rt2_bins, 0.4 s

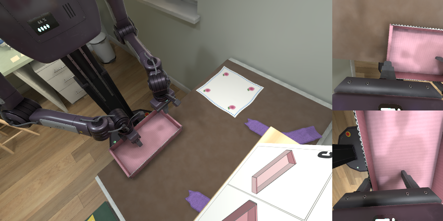R 313 -49 27, 0 0 -100, 100 0 0, 77. L 343 149 88, 0 0 -100, 1 -100 0, 0. Base. Camera 701 -61 736, -46 28 -84, 68 72 -14

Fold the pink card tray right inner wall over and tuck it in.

0 128 128 128 128 128 128 79 139 128 117 128 128 128 254 128 128 128
